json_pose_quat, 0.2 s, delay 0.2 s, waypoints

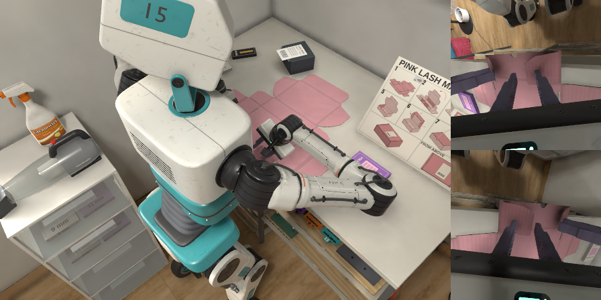R 320 8 43, 2 49 -87, 3 87 49, 39. L 324 135 46, -2 -50 -87, 3 87 -50, 40. Base. Camera -260 -551 1081, 37 50 -78, 72 -69 -9
{"right": {"position": [0.320, 0.008, 0.043], "rotation": [0.004, 0.019, 0.967, 0.254], "gripper": 0.039}, "left": {"position": [0.324, 0.135, 0.046], "rotation": [0.004, -0.018, -0.966, 0.256], "gripper": 0.040}, "base": [0.000, 0.000, 0.000]}

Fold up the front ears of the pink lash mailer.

{"right": {"position": [0.319, 0.012, 0.029], "rotation": [0.005, 0.018, 0.963, 0.270], "gripper": 0.040}, "left": {"position": [0.324, 0.131, 0.032], "rotation": [0.004, -0.018, -0.962, 0.273]}}
